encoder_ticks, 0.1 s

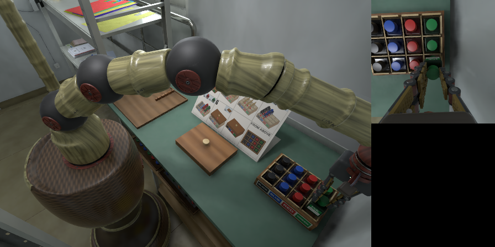R joints 35 53 11 46 0 70 -55, 693 -464 146, 0 0 -100, 34 -94 0, 25. Torso joints 258. Base. Camera 231 -543 715, 23 66 -72, 94 -35 -2
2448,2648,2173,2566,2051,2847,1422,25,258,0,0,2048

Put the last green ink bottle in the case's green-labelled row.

2448,2650,2181,2572,2051,2830,1422,15,258,0,0,2048
